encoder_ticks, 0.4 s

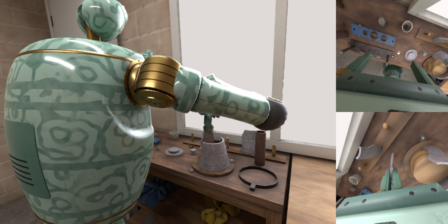R joints 68 47 -55 115 -148 118 59, 486 -202 134, 14 16 -98, -63 -74 -21, 6. L joints 127 29 -104 94 147 -107 96, 501 125 282, 0 0 -100, 0 -100 0, 110. Torso joints 276. Base. Camera -249 -481 371, 81 55 -19, 55 -83 -7
2823,2585,1424,3351,368,3390,2714,6,3491,2375,868,3118,3725,827,3144,110,276,0,0,2048

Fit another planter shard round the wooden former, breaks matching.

2826,2649,1398,3407,337,3384,3041,0,3489,2375,868,3118,3724,828,3143,110,277,0,0,2048
